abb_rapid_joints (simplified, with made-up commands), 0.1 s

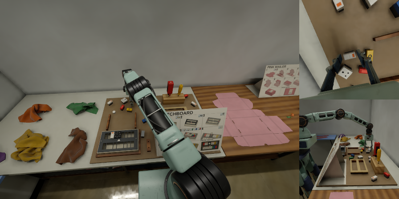R joints -26 77 -17 41 19 63 103, 673 230 57, 0 0 -100, -100 0 0, 58. Torso joints 423. Base. Camera 0 129 780, 69 -5 -73, -8 -100 0
MoveAbsJ [-25.6,77.2,-17.1,41.5,18.7,63.3,102.9], v10, fine, tool0;
g_MoveTo 58.4;
Set_torso [423.2];
Set_base [0.0,0.0,0.0];

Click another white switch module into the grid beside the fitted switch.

MoveAbsJ [-25.8,76.7,-17.1,42.5,18.7,62.5,102.8], v40, fine, tool0;
g_MoveTo 34.4;
Set_base [0.1,-0.1,0.0];
